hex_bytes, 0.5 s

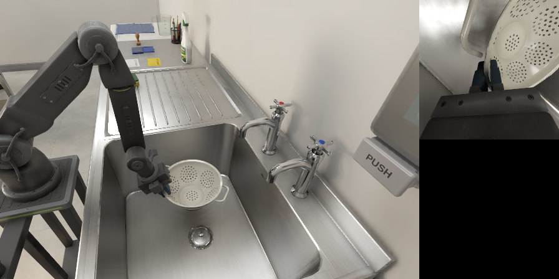R -132 653 508, 36 93 12, 88 -38 28, 9. Camera 803, 2 64 77, 100 -4 0

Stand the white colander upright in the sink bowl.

7DF6E1A8E7E37DF854FFE
